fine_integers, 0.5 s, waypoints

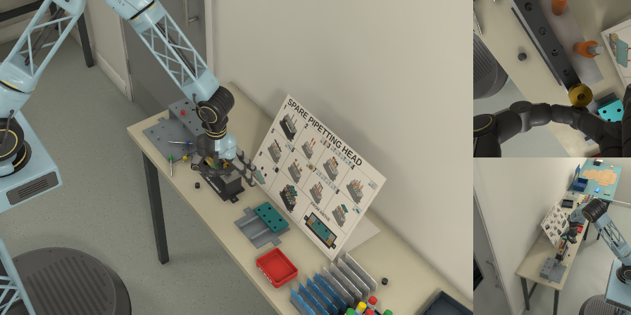R 580 -288 116, 0 0 -100, 83 -56 0, 0, tips 0 -12 155, 30 106 171, 0 6 158, -30 102 173. Base. Camera -87 -1351 1509, 39 57 -72, 82 -57 0
57981,-28820,11622,27729,14756,43,0,0,-1194,15526,3035,10614,17146,0,585,15787,-3034,10239,17273,0,0,0

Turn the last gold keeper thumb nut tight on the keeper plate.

64271,-32251,11582,27729,14787,-23,21,0,-61,14985,3034,10462,17276,0,-1324,14571,-3034,9094,17769,0,0,0
